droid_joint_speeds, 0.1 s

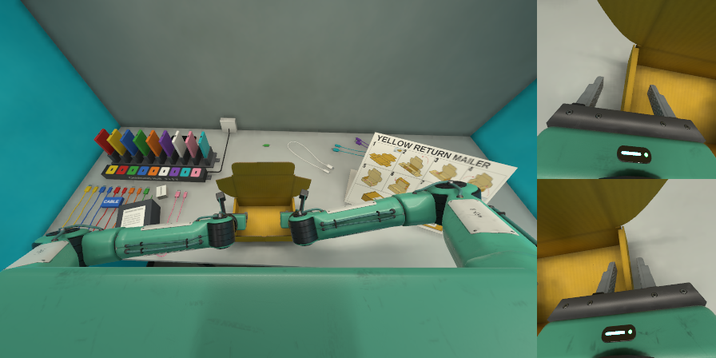R joints 54 33 -106 121 9 -84 102, 440 -94 47, 58 0 -81, 2 -100 1, 35. L joints 33 40 -84 124 0 -84 86, 434 132 46, 59 1 -81, 2 -100 0, 78. Torso joints 773. Base. Head 0 55. Camera 129 1 732, 57 0 -82, 0 -100 0

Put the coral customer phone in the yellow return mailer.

[0.09, 0.03, 0.04, 0.52, 0.11, -0.47, 0.04, 0.68, 0.02, 0.06, 0.02, 0.52, 0.04, -0.45, -0.01, 0.22, -0.005, 0.000, 0.000, 0.00, 0.00, 0.00]
